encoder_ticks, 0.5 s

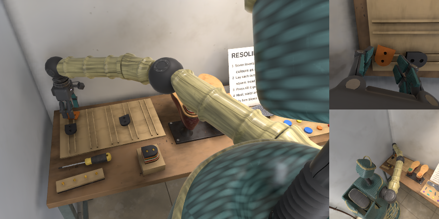R joints 92 -13 64 37 -68 -76 -20, 919 239 55, 0 -1 -100, -92 40 -1, 64. Torso joints 640. Base. Camera 2 204 822, 66 -32 -67, -41 -91 3
3095,1904,2775,2470,1277,1182,1820,64,640,0,0,2048

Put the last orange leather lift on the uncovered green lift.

3080,1898,2765,2457,1279,1192,1819,64,640,0,0,2048
